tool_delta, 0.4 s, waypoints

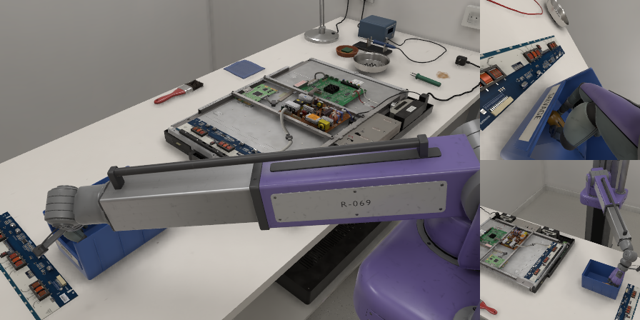R -381 756 708, 24 96 16, -71 6 71, 3, tips 15 29 122, 16 61 122, 7 33 70, -8 29 64, -18 31 56. Camera 1596, -1 59 80, 100 2 0

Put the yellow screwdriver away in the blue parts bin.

R502501505500501500497t505532485i506468487m500500501r500500500l501500500
